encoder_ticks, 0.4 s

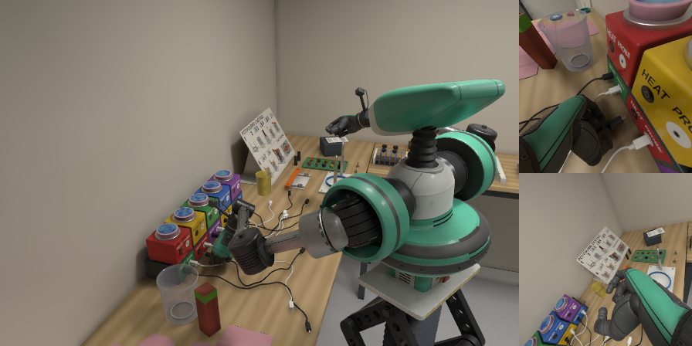R joints 61 78 -48 120 59 -49 115, 552 -243 361, 51 72 -47, 76 -63 -16, 16, tips 17 25 107, 17 69 108, 7 44 74, -10 40 66, -21 39 60. L joints 58 33 -70 72 35 -96 169, 571 283 16, 49 1 -87, 49 -83 26, 0, tips 17 -38 106, 19 -53 108, 7 -45 63, -10 -43 56, -22 -42 51. Torso joints 345. Base. Camera -451 842 895, 72 -54 -43, -62 -79 -4
2740,2931,1507,3408,2714,1490,3361,16,17,25,107,17,69,108,7,44,74,-10,40,66,-21,39,60,2705,2420,1252,2871,2444,960,3974,0,17,-38,106,19,-53,108,7,-45,63,-10,-43,56,-22,-42,51,345,0,0,2048

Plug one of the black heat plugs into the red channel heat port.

2740,2931,1507,3408,2714,1490,3362,16,17,25,107,17,69,108,7,44,74,-10,40,66,-21,39,60,2722,2416,1264,2833,2479,966,3896,0,18,-44,103,20,-46,104,7,-45,63,-10,-42,57,-22,-42,51,345,0,0,2048
